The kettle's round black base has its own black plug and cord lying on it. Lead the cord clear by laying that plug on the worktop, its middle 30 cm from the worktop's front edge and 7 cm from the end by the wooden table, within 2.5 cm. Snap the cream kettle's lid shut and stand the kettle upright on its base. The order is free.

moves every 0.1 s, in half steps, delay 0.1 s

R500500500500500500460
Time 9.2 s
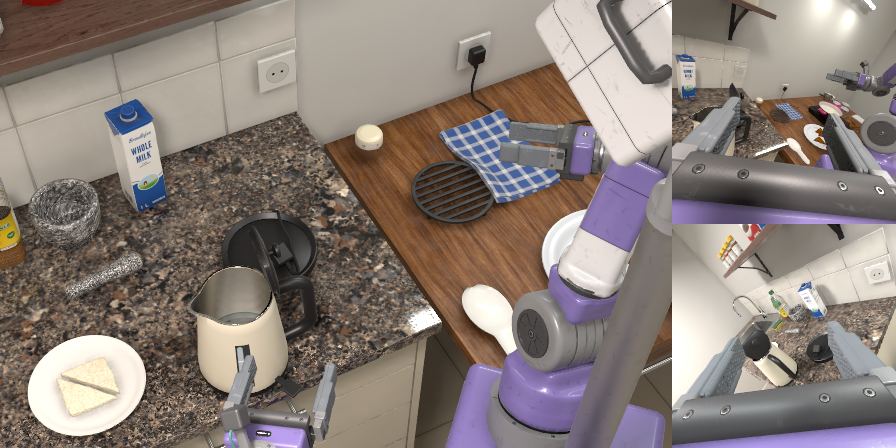C550 R563790531404511528530542586094e596726473 L483781424522507597597485479094e523729346

R488504497502496498460
R467510490503492492460
R441518486505486487500
R421524483510478483500
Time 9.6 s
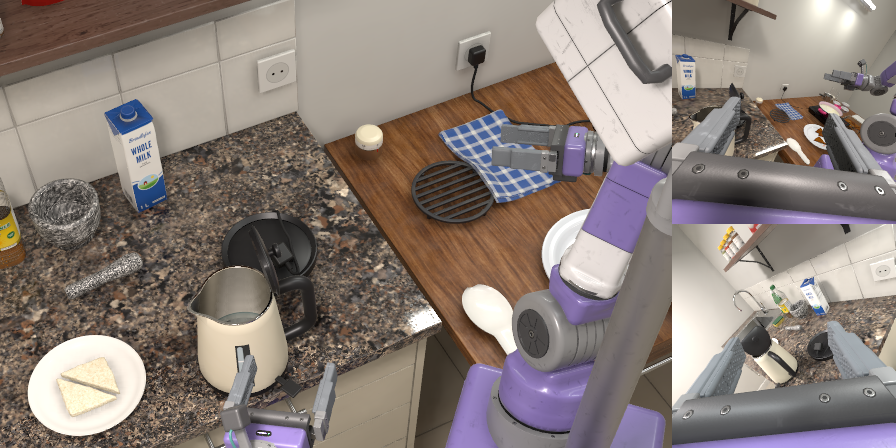C550 R558791530404514524528540587090e596726472 L483781424522507597597485479094e523729346

R408528480512474479461
R400530479514474479500
R398530475514474479500
R399532471514472479500
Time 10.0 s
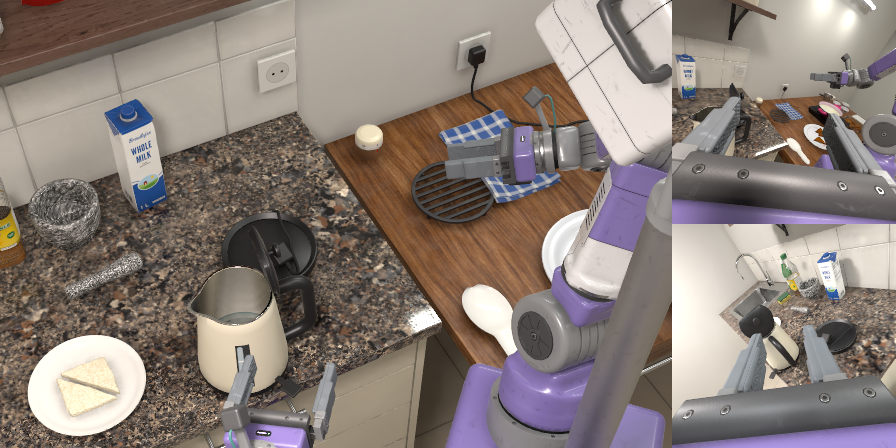C550 R538797525404526507515528595044e596726471 L483781424522507597597485479094e523729346

R401534467516472482500
R401534465516472484500
R403534463516472484500
R405534464516472484500
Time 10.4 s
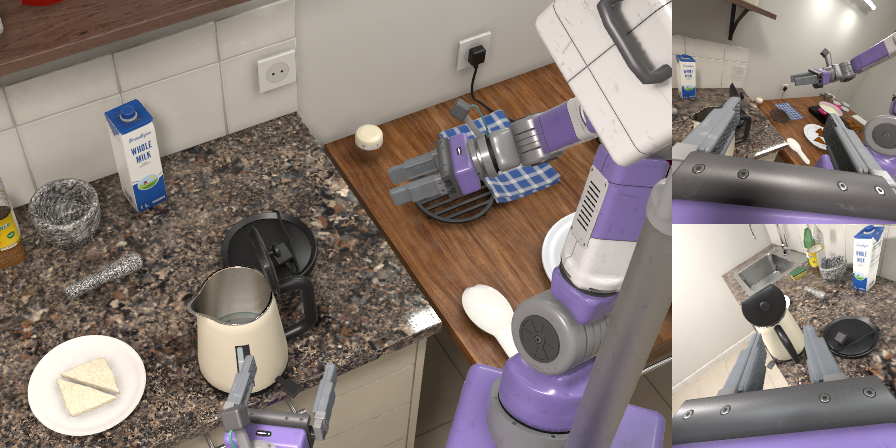C550 R516805518408539491497516599044e592726477 L483781424522507597597485479094e523729346

R407532464516472484500
R409532466518470486500
R409534468517472488500
R409536468515474490500
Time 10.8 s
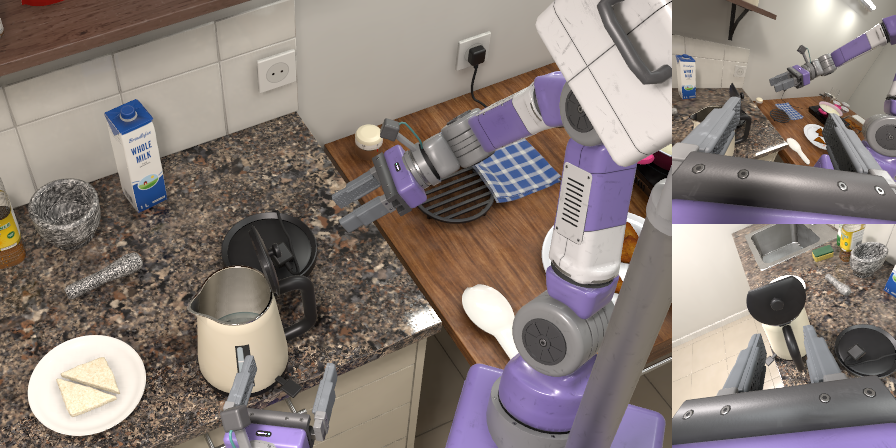C550 R496812511417551477477505597044e582728485 L483781424522507597597485479094e523729346

R424534474511480491500
R448530482507490495500
R471518491
R490506497
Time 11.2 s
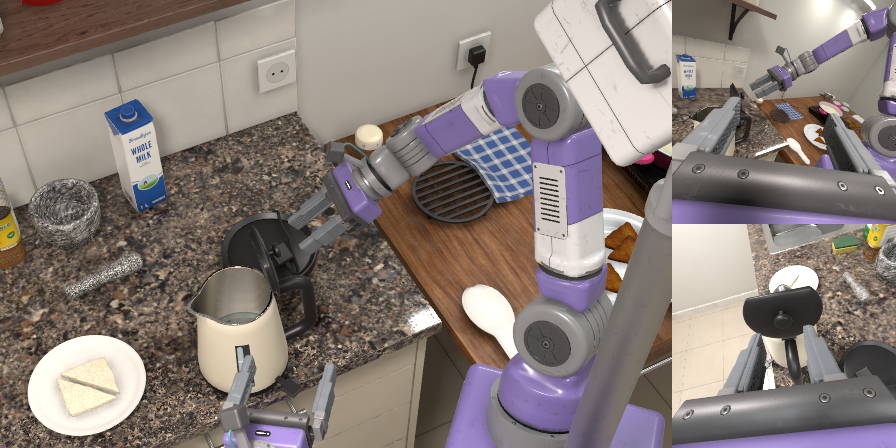C550 R482818506423557472465500594044e570731491 L482781424522507597597485479094e523729346

hold
R502500500
hold
R489502495
R469504489
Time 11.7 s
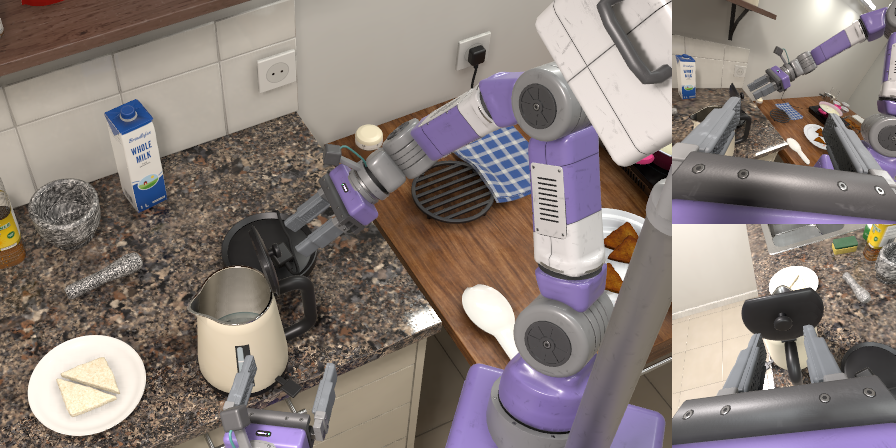C550 R481819506423557472466500594044e568732492 L483781424522507597597485479094e523729346

R452508483
R440510477
R444508480
R458508483
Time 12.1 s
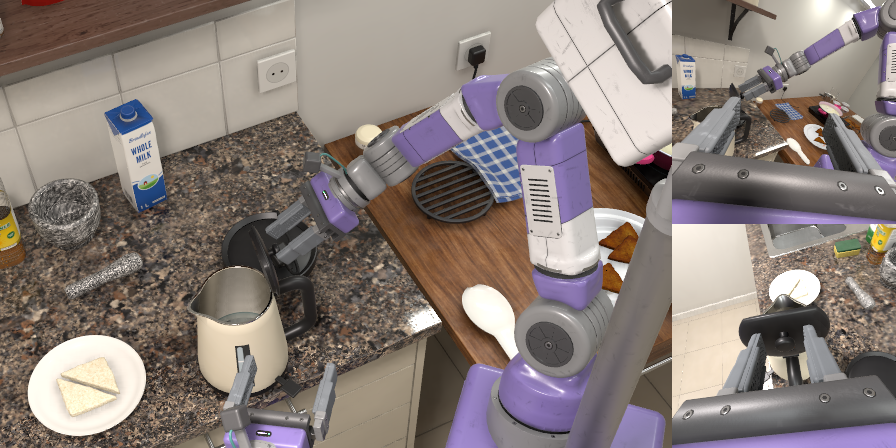C550 R472820502423557472465500594044e563733493 L483781424522507597597485479094e523729346

R461510486
R458516483
R455520485
R463520486
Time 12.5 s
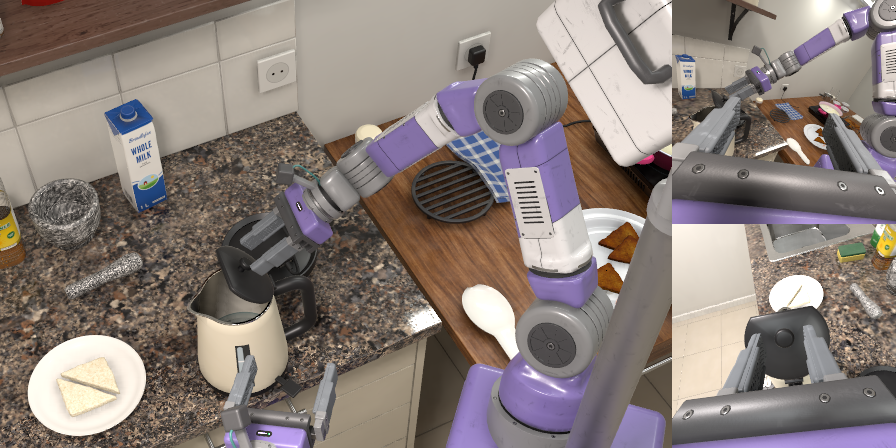C550 R462823499423557472466500594044e556736495 L483781424522507597597485479094e523729346

R469522489
R471528489
R471534489
R473536491
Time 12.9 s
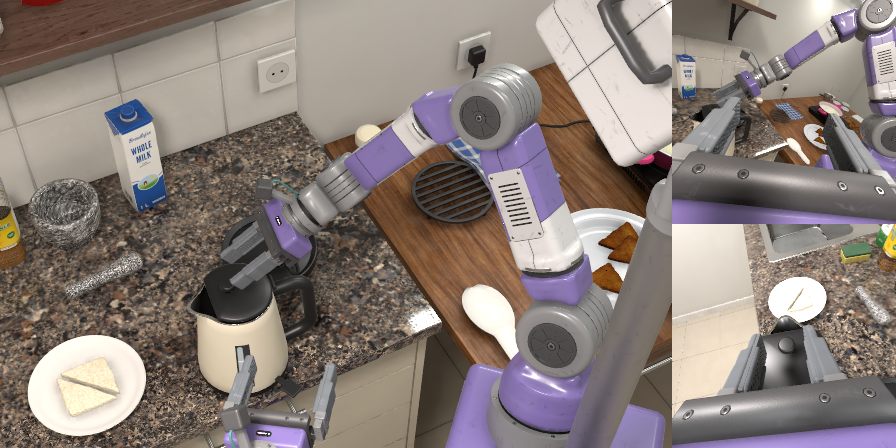C550 R455828496423557472465500594044e548740496 L483781424522507597597485479094e523729346

R479536494
R487532495
R494530497
R498528500
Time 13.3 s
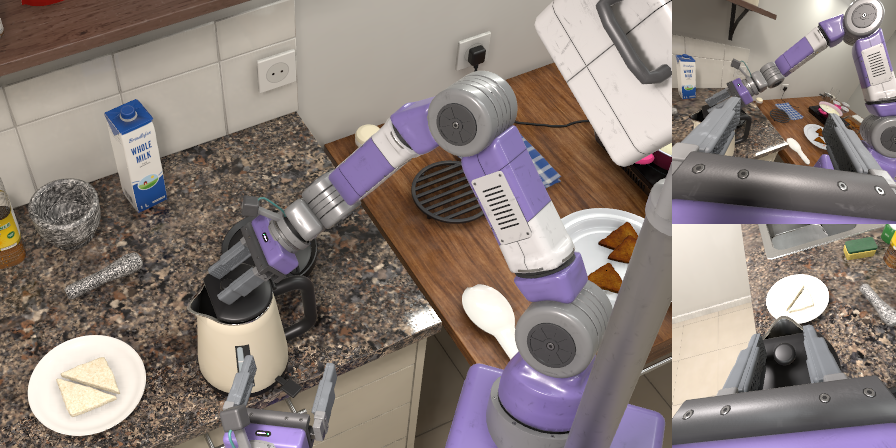C550 R450836494423557472466500594044e542745499 L483781424522507597597485479094e523729346

R502524502
hold
hold
R503516506502502496523
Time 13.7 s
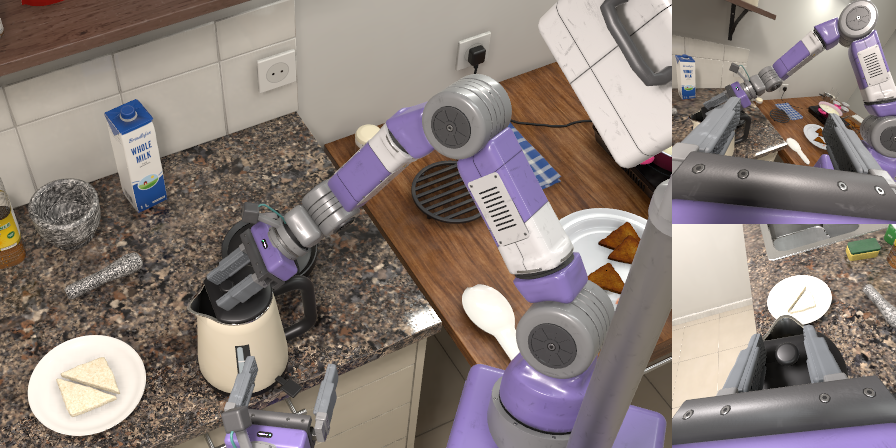C550 R449837493422556471465500594044e540747500 L483781423522507597597485479094e523729346

R505498509
R509476509
R512446515502506498500
R521434524500512498500
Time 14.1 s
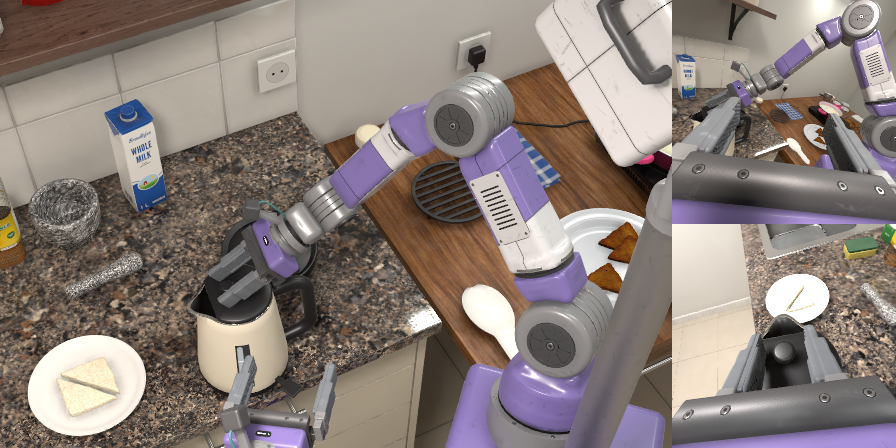C550 R450836495423557472466500594052e542745499 L482781424522507597597485479094e523729346

R530450541500522500500
R532478556500532500500
R533496564500536500500
R533502564500536500500
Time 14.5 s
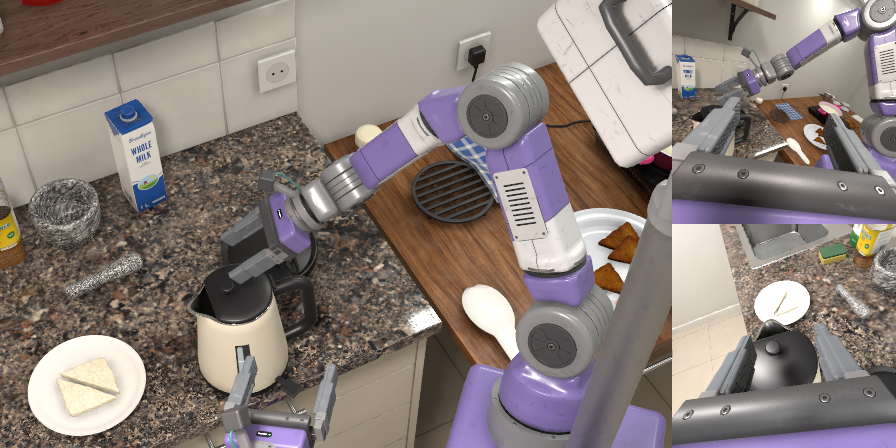C550 R456826503419557485481500598067e552738496 L483781424522507597597485479094e523729346

R535512564500536500500
R534520562500536500500
R534532562500536500500
R534542562500536500500
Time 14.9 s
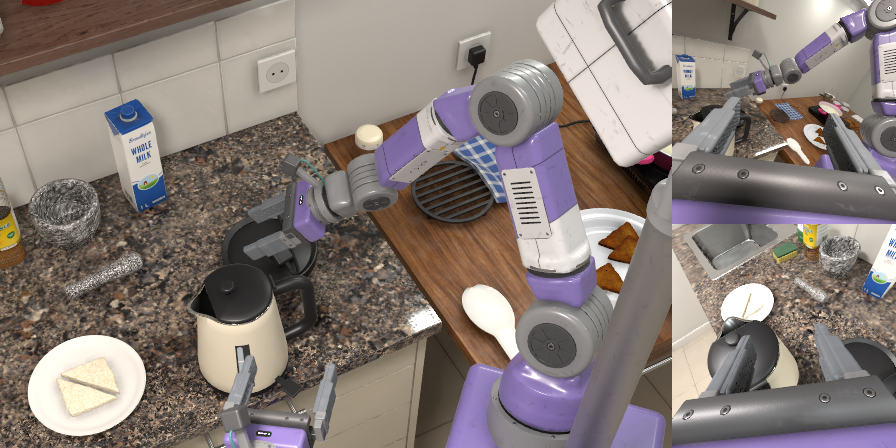C550 R463828516418557506508500600067e555736495 L483781424522507597597485479094e523729346

R532548560500534500500
R530548554500530498500
R526546543500526498500
R522548539502524500500
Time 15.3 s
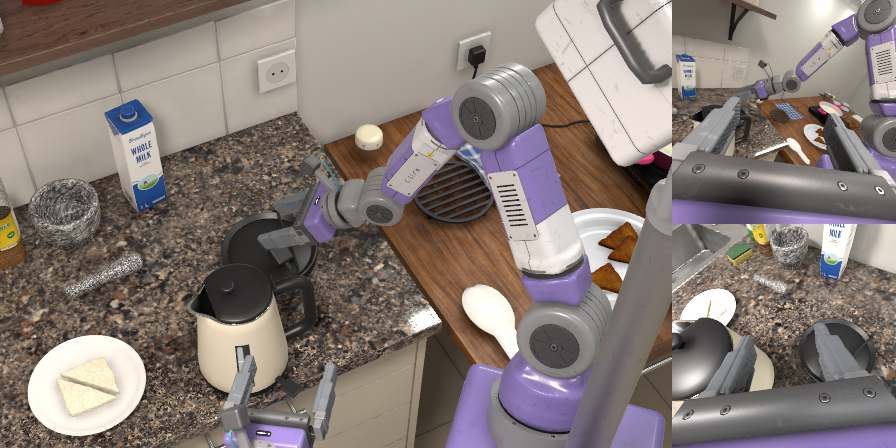C550 R470836528422557524529500596067e549739496 L483781424522507597597485479094e523729346

R524564543502526500500
R523580551500528500500
R517592550500524500500e426570518
R508592539500518500500e406576494
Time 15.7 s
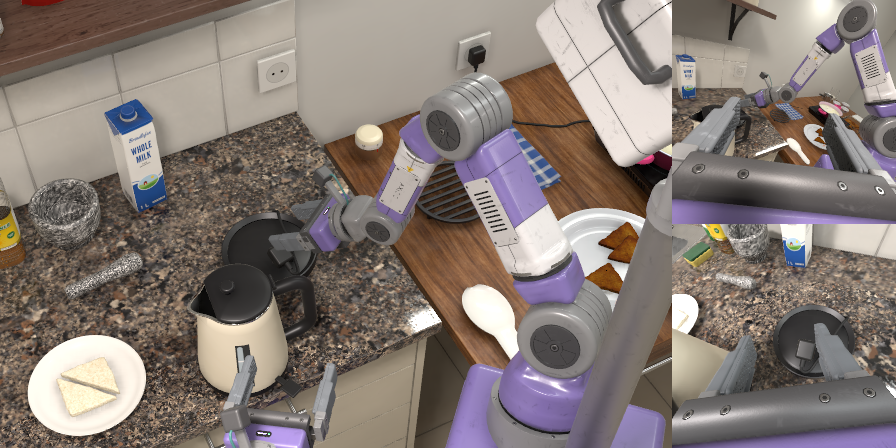C550 R475851538429557541549500587067e538747499 L483781424522507597597485479094e523729346

R498572522500510500500e417566483
R491548509e445548486
R494524503e475526493
R498508502
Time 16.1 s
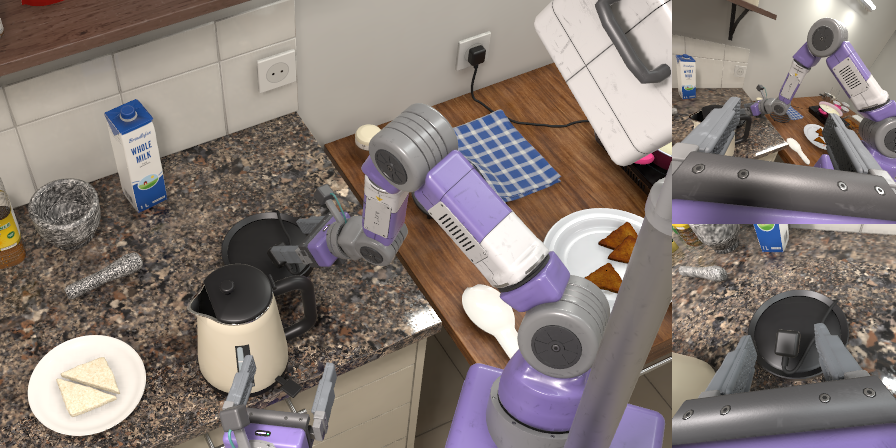C550 R476867544432557546556500583067e523761498 L482781424522507597597485479094e523729346

hold
hold
R491518505e482520496
R483538510e463544490
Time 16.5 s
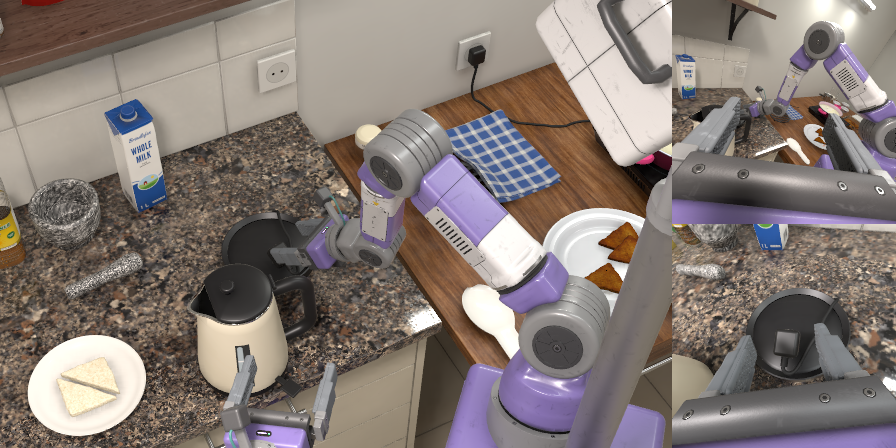C550 R475868544432557546557500582067e522762497 L483781424522507597597485479094e523729346

R476550514e454558483
R476548516e451560473
R478542514e455556469
R483530510e461550468
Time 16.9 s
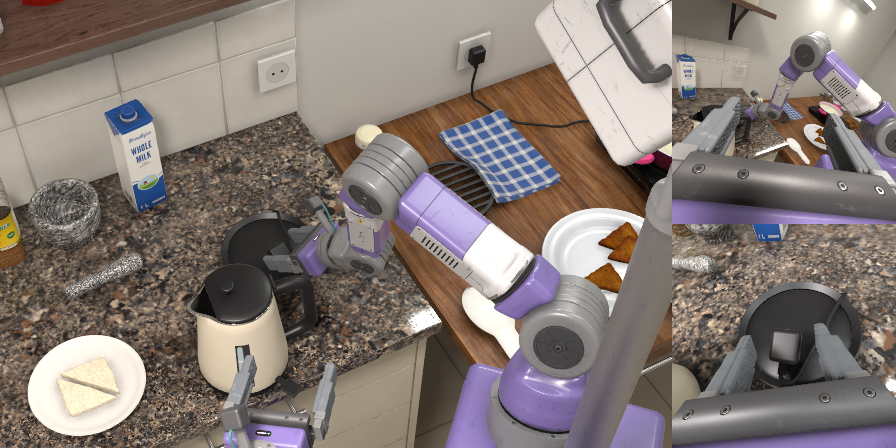C550 R471877547433558546556500583067e513773494 L483781424522507597597485479094e523729346

R491518507e476530477
hold
hold
R500500500500500500460
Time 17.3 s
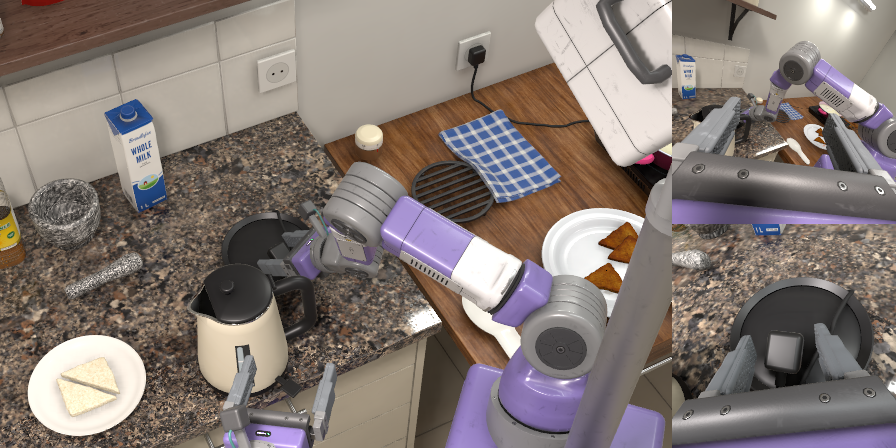C550 R469881549432557546556500583067e507780490 L483781424522507597597485479094e523729346

R500500500500500500460
R500500500500500500460
hold
R500500500500500500460
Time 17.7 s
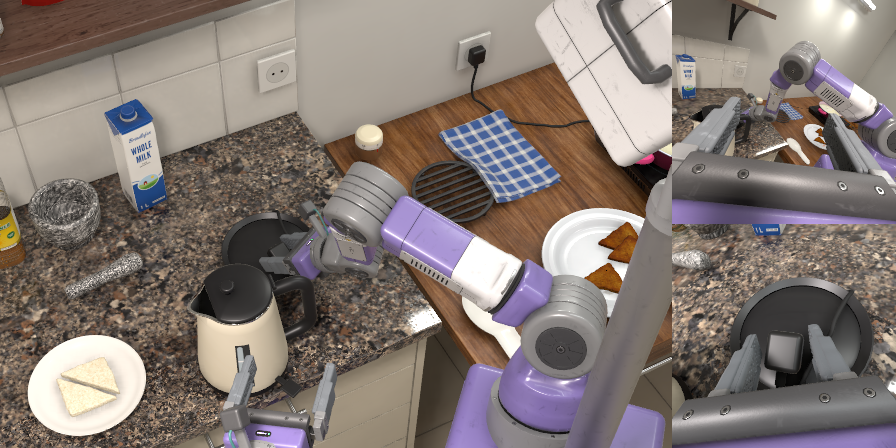C550 R469881549432557546556500583055e507780490 L483781424522507597597485479094e523729346

R500500500500500500490
R500500500500500500490
R500500500500500500490
R500500500500500500490
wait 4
R502478502
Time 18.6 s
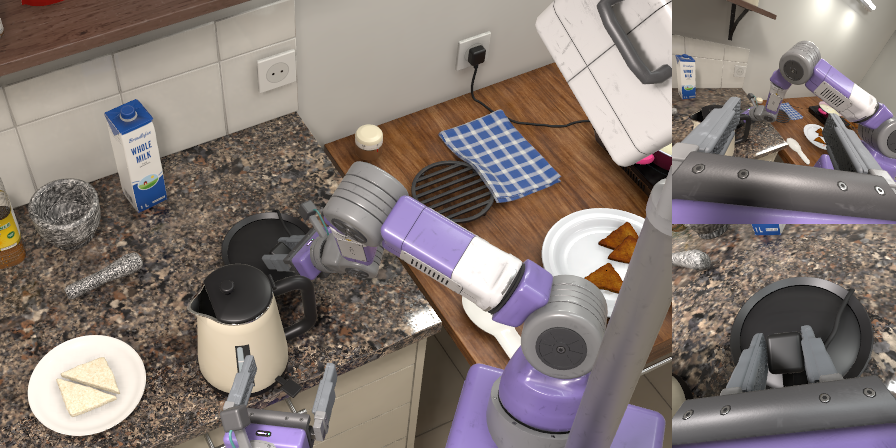C550 R469881549433558546557500582039e507780490 L483781424522507597597485479094e523729346

R507458509500496500500
R529454525500488500500
R553466546500478500500
R567484566500472502500
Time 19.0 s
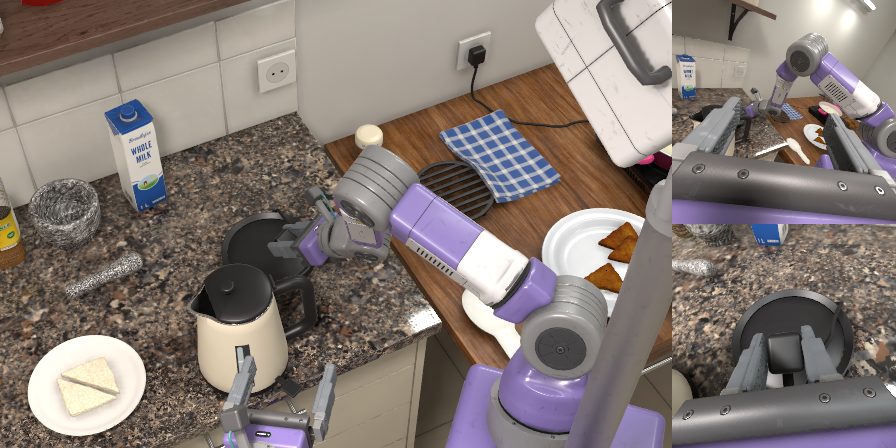C550 R473874552430558543552500585039e511774492 L483781423522507597597485479094e523729346

R570498578500468502500e554526580
R563504587500468500500e550544576
R549506590500468500500e549560572
R535514582500474500500
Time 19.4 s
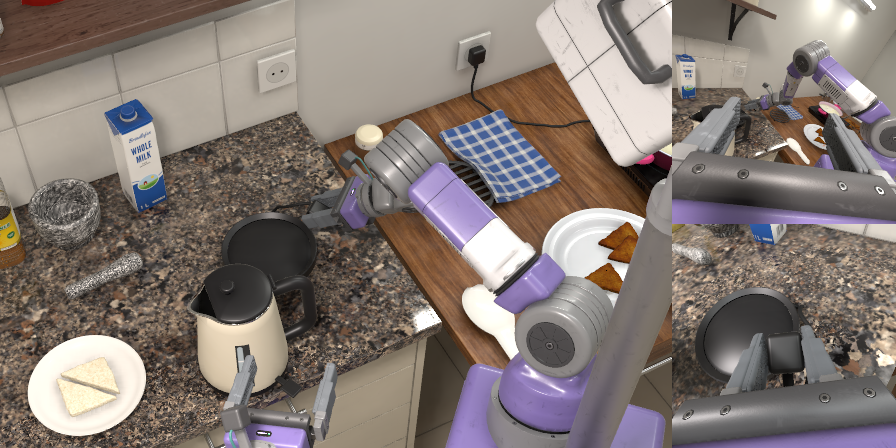C550 R487873569422558526531500595039e522778508 L483781424522507597597485479094e523729346

R525524567502482500500
R513534544502488502500
R506538523
R503538510
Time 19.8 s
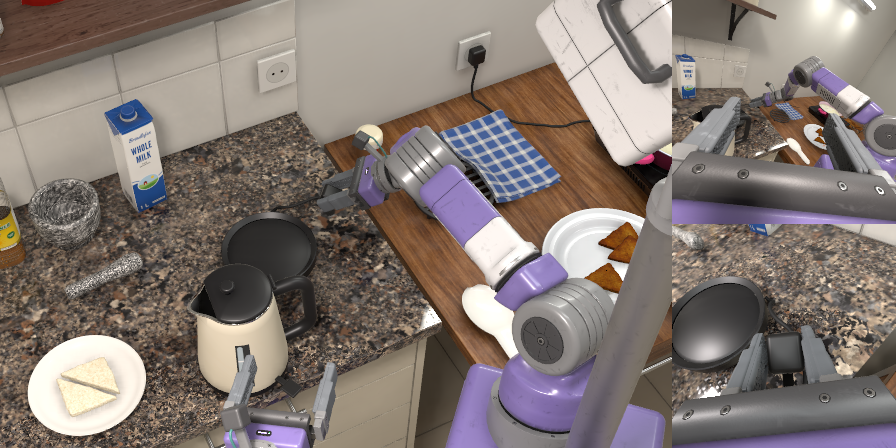C550 R491878581420557515519500598039e531791519 L483781424522507597597485479094e523729346

R500534504500500500540
R500524500500500498540
R500508500500500500540
R500500500500500500540
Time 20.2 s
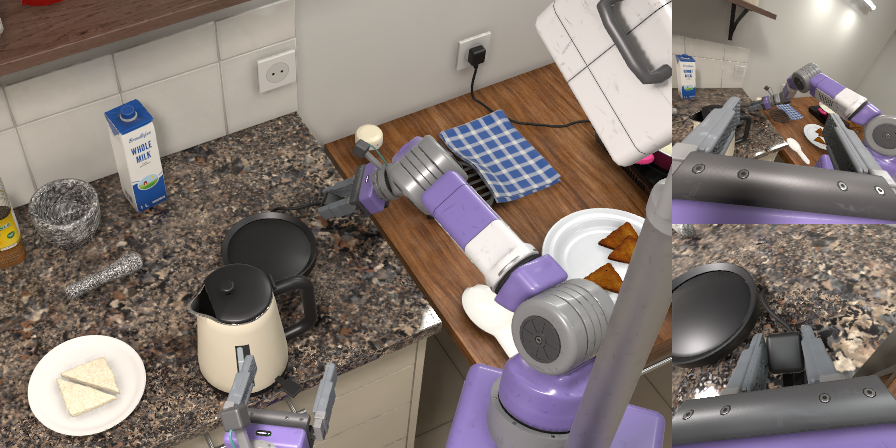C550 R492885582420558515518500598039e533798521 L483781424522507597597485479094e523729346

R500500500500500500540
R500500500502500500540
R500500500500500500540
R500500500500500500540
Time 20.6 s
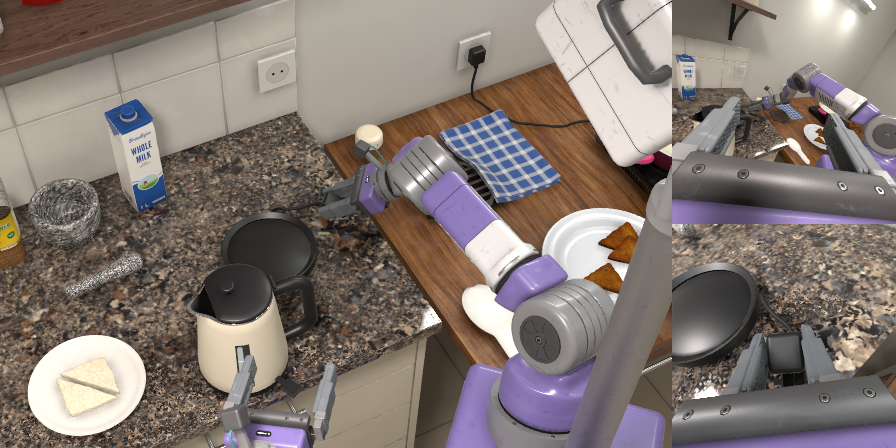C550 R492885582419557515518500598042e533798521 L483781424522507597597485479094e523729346

R500500500500500500539
hold
hold
hold
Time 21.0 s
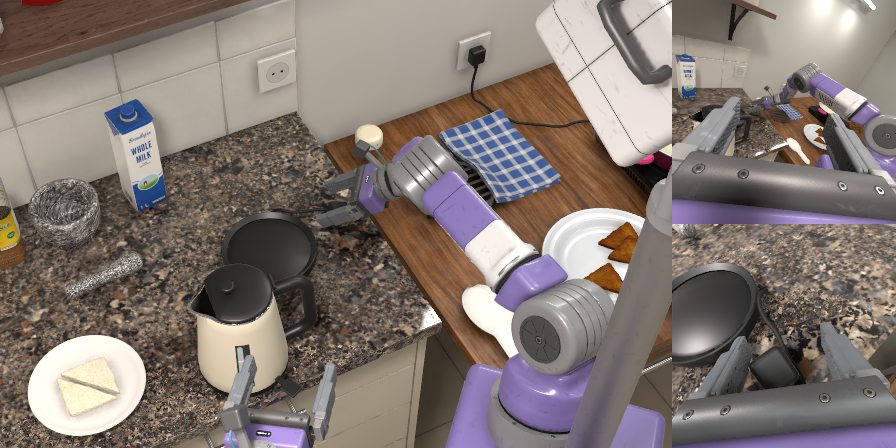C550 R492885582419557515518500598080e533798521 L483781424522507597597485479094e523729346

hold
hold
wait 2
R508482499
R519460496e497462494
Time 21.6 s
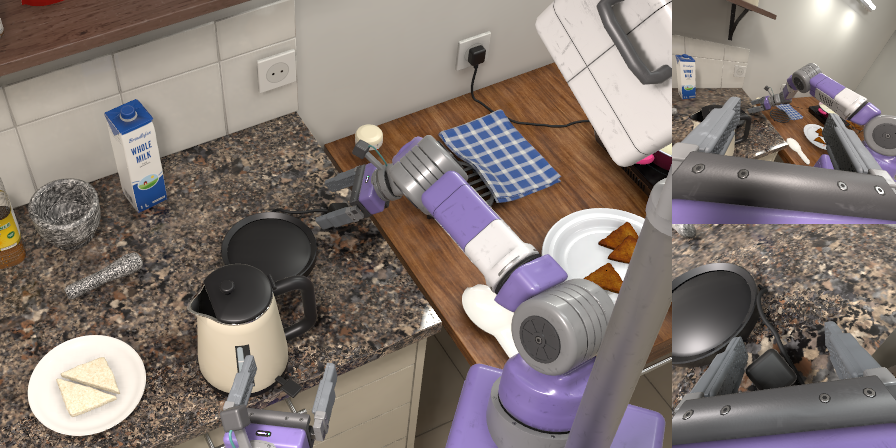C550 R492885582419557514518500598088e533798521 L483781424522507597597485479094e523729346

R524436482500498500500e493442489
R524426464500494500467
R513434437500486498500
R500450411500480498500
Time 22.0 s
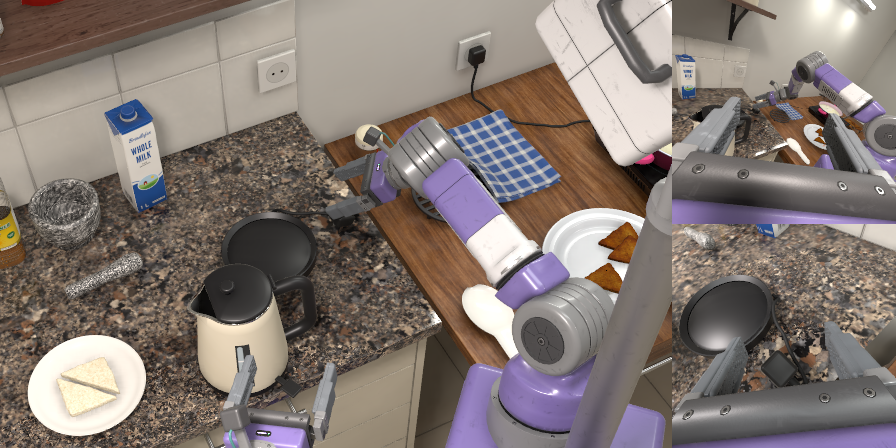C550 R497871577419557513515500599088e532786519 L483781424522507597597485479094e523729346

R491460398498478498500e480438462
R489464396498476498500e480442458
R489464394500476498500e485442456
R489464394500476498500e491442457
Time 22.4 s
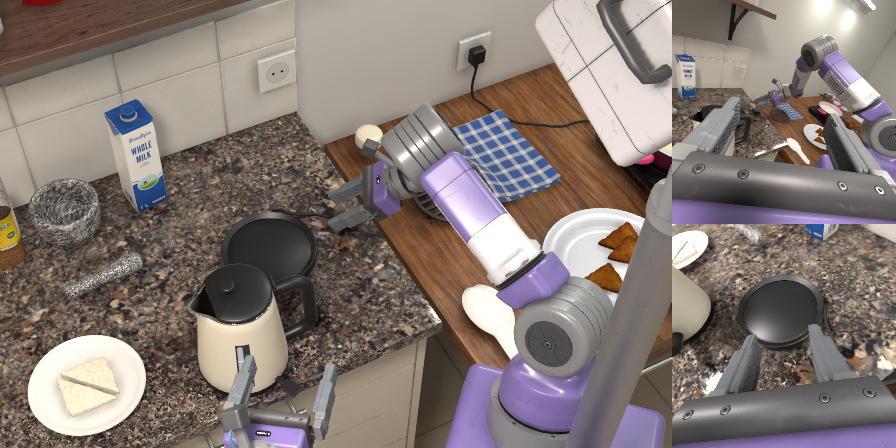C550 R495862555419559500500500600055e528772511 L483781424522507597597485479094e523729346

R489462394498476498500e493442455
R489462394498476498500e495444451
R491464396500476498500
R491464396500476498500
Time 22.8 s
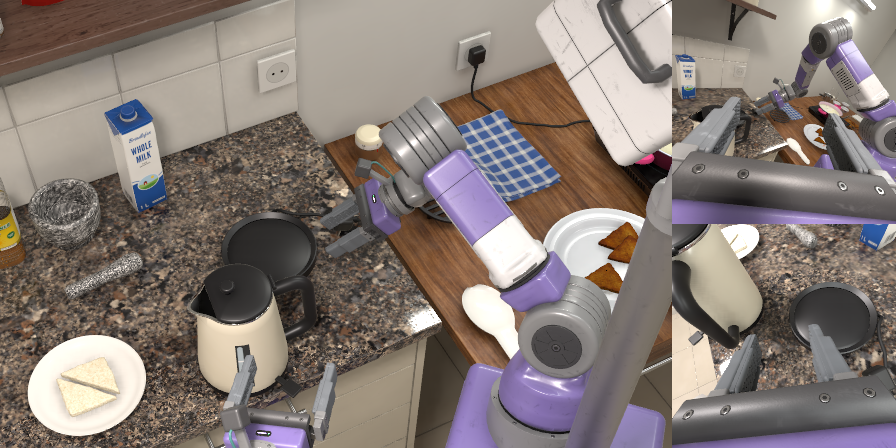C550 R493854533421560486483500599055e527759501 L483781424522507597597485479094e523729346

R489464398500476498500
R486468406500478498500e508454449
R483478430500484498500e501468458
R481486456e499482472
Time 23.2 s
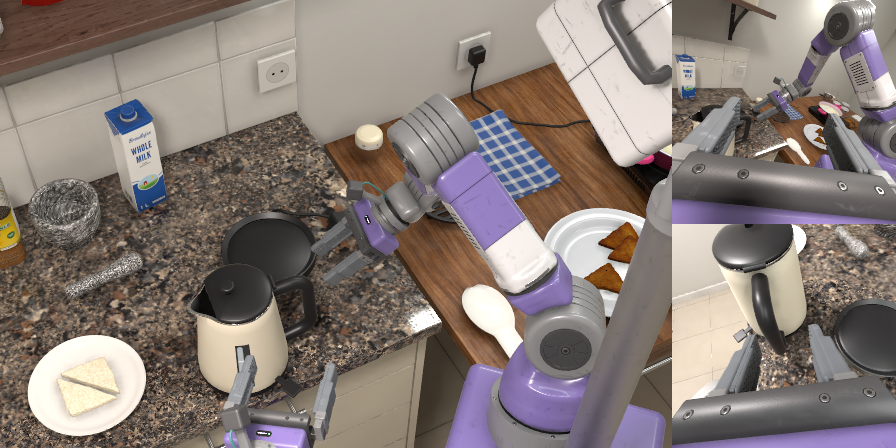C550 R491848515425561476469499595055e529748490 L483781424522507597597485479094e523729346

R488494481498496500500
hold
R500500500500500500500
hold
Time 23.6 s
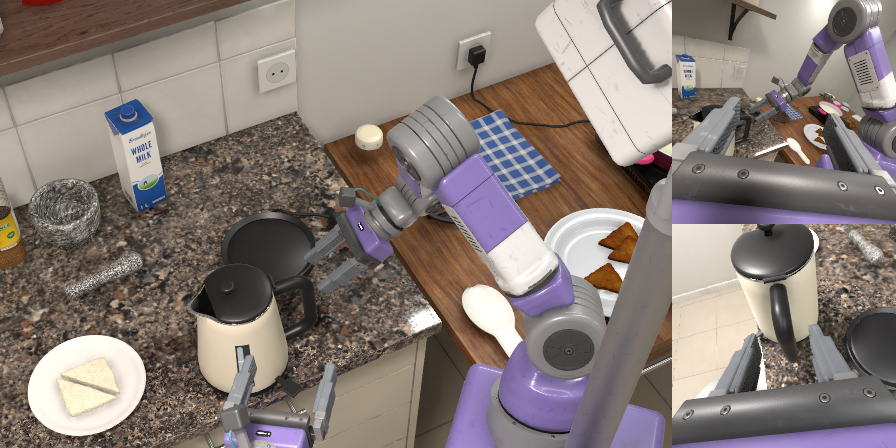C550 R489846509426561472465500594055e529746486 L483781424522507597597485479094e523729346

hold
R484514496
R469532491
R456548483
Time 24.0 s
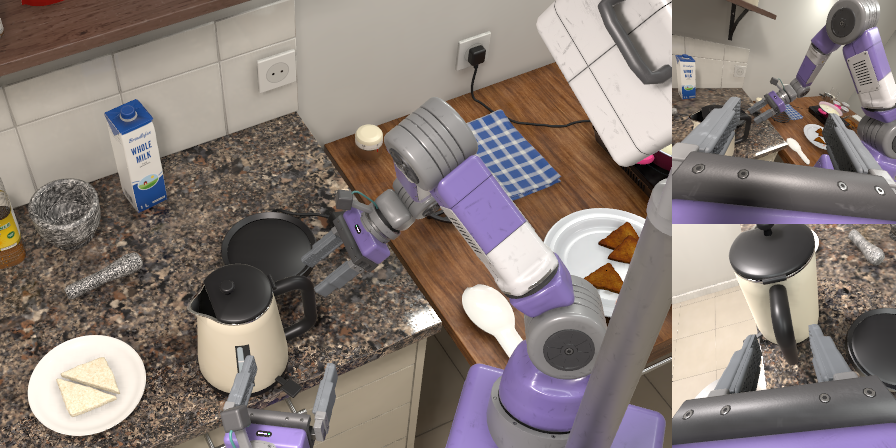C550 R486848508426561473465500594055e528746486 L483781424522507597597485479094e523729346

R450554480
R456546483
R465532486500500500500
R473524489
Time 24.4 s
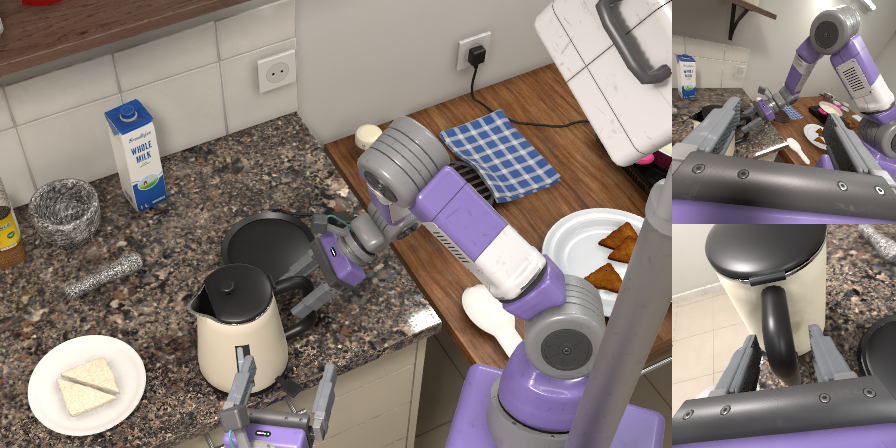C550 R477858504426561473465500594055e519755486 L483781424522507597597485479094e523729346

R477520491
R487512495
hold
R500500500
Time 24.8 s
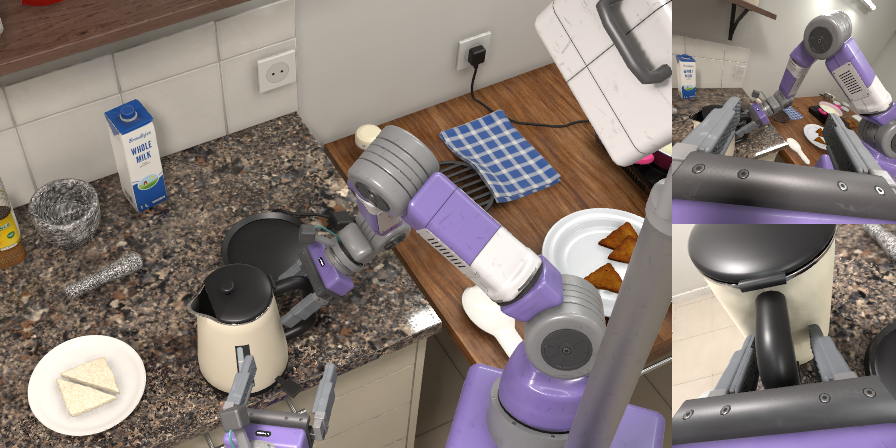C550 R473862503426561473465500594055e516758485 L483781424522507597597485479094e523729346

R500498500500500500460e495502493
R500500500500500500460
R500500500500500500460
hold
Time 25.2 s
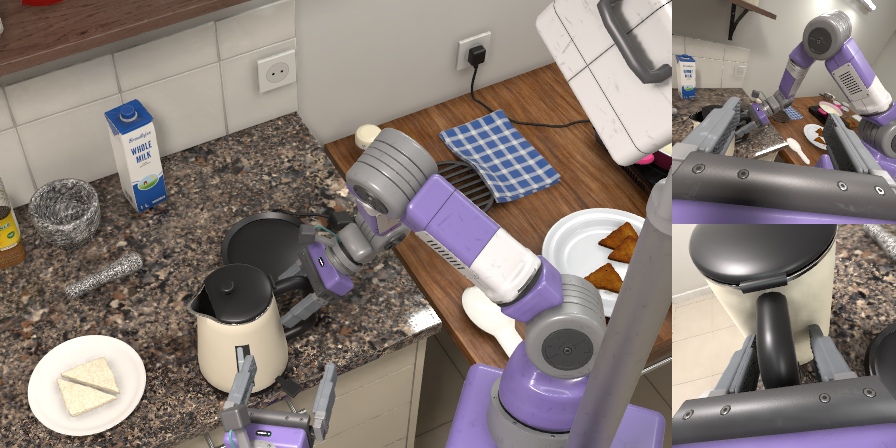C550 R473861503426561473465500594055e515759485 L483781424522507597597485479094e523729346

hold
R500500500500500500460
R498500500500500500472
hold
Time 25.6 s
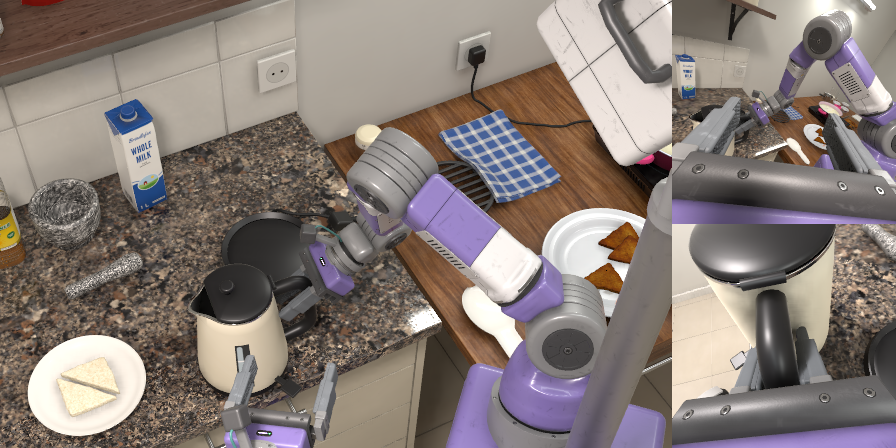C550 R473861503426561473465500594028e515759485 L483781424522507597597485479094e523729346

hold
hold
hold
hold
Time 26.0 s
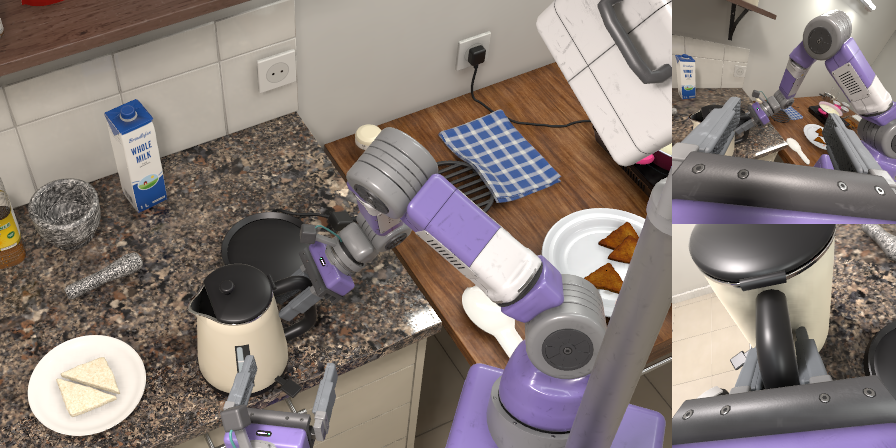C550 R473861503426561473465500594028e515759485 L483781424522507597597485479094e523729346

R496482500
R498462500
R499438508500502502500
R502424518497508510500
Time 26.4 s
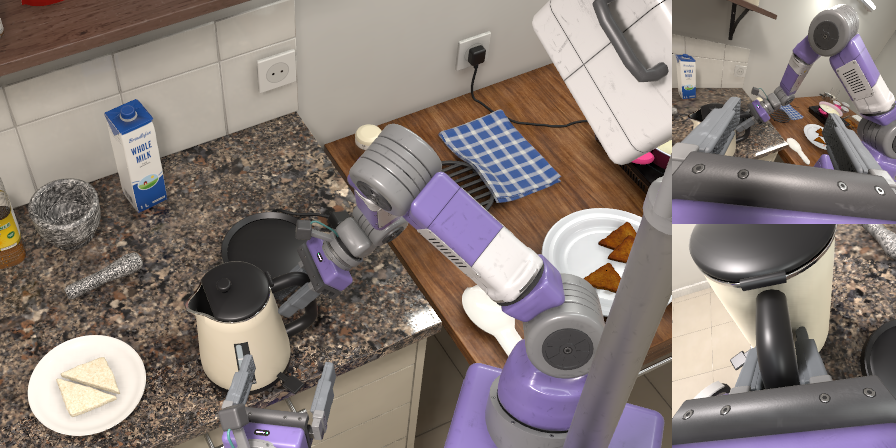C550 R473858503429565474466500594028e517755483 L482782424522507597597485479094e523729346

R509428543497520512500
R513450566499528510500e529480511
R513474582499534508500
R515488584499536508500
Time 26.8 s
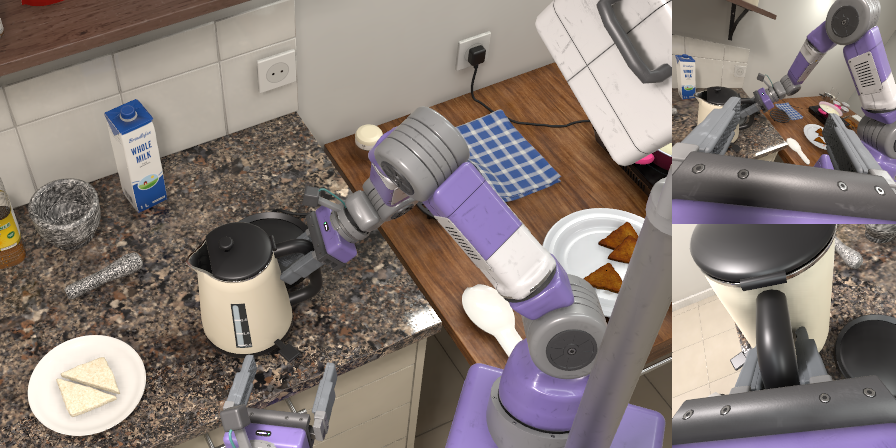C550 R475847512425564483478500598028e525746482 L483781424522507597597485479094e523729346

R517490588499538508500
R519490589499538506500
R519490587499536506500e500514520
R519492583499534508500e496518522
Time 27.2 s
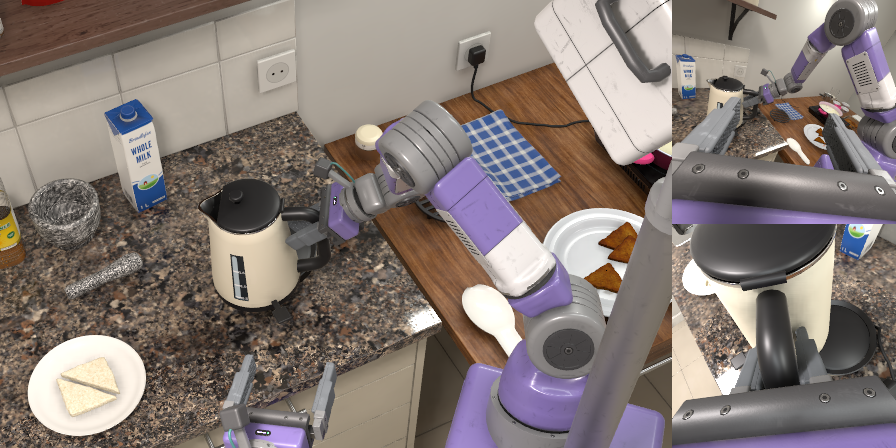C550 R478847533424564508510500600028e526747485 L483781424522507597597485479094e523729346

R518498574501532508500e496520522
R515504564501528506500e496522522
R512514540501518506500e490526519
R506518517e488528519
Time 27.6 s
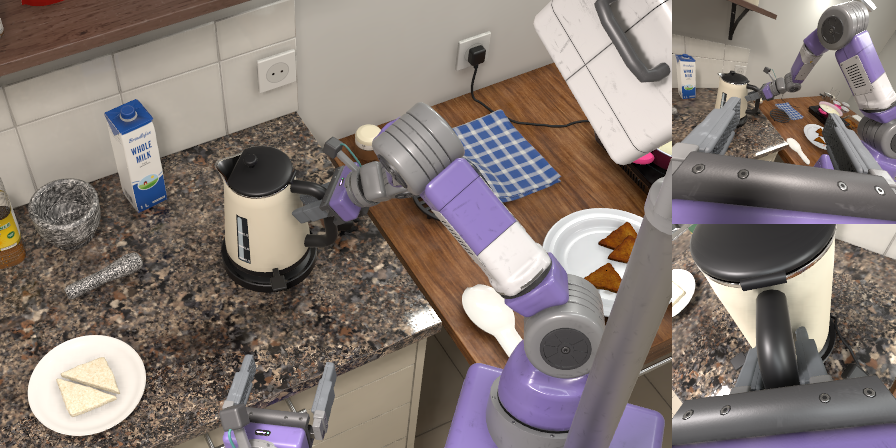C550 R482849549427564525532500595028e524751488 L482781424522507597597485479094e523729346

R502510502501500506500e493520513
Re499508508
R500490498
hold
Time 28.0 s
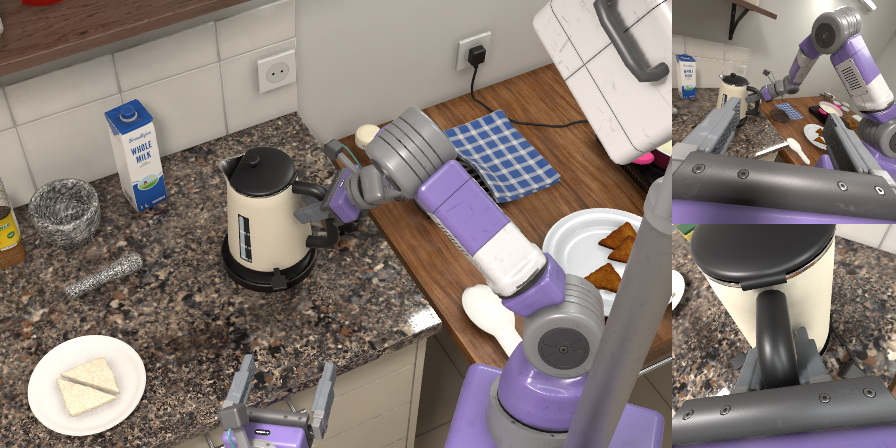C550 R482852550428564526534500594028e522754490 L482781424522507597597485479094e523729346

R502492496503500508500
R500490498505500511500
R500496498
R502506498503500510500
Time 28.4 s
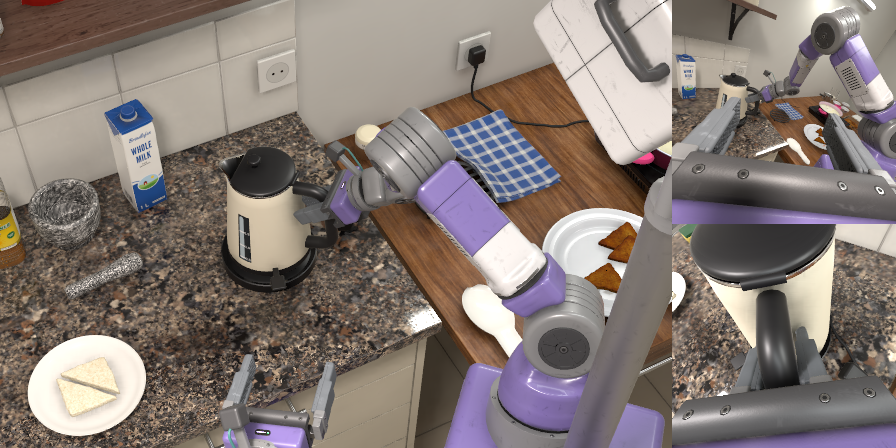C550 R482852550427563527534499594028e522755490 L482781424522507597597485479094e523729346

R504512498
R502510498
R502510498
R500506498
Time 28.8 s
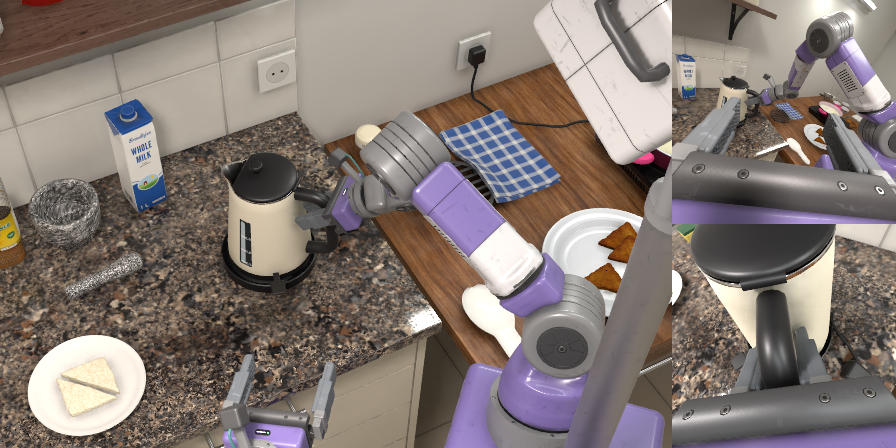C550 R483856550426562527534500594028e521758492 L482781424522507597597485479094e523729346

R498510498500500500527
R500508498
hold
hold
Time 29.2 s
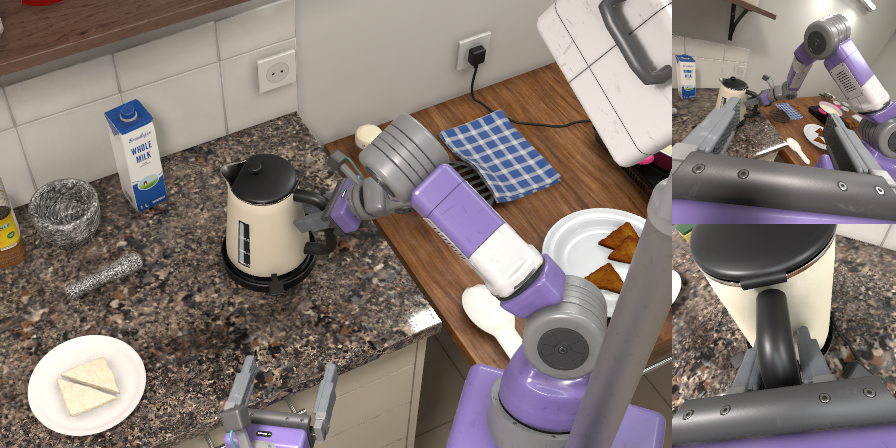C550 R482857550426561527534500594032e520760493 L483781424522507597597485479094e523729346

hold
hold
hold
hold
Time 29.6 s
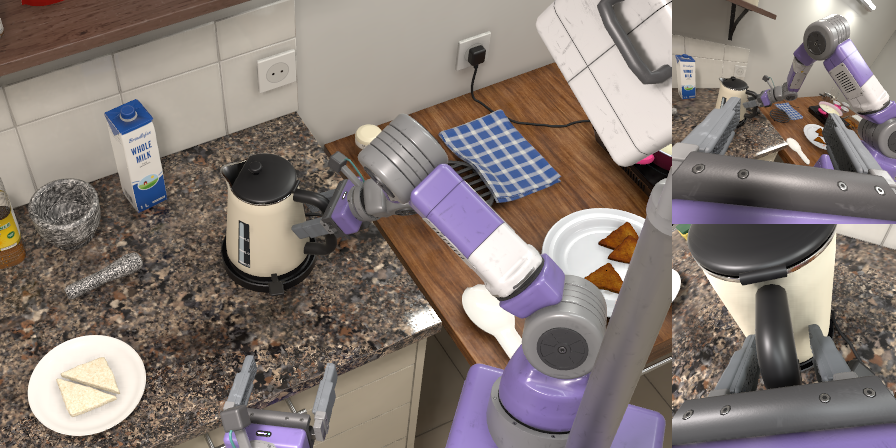C550 R482858550426561527534500594055e520760493 L483781424522507597597485479094e523729346

hold
R515488494
R534472488
R554454482
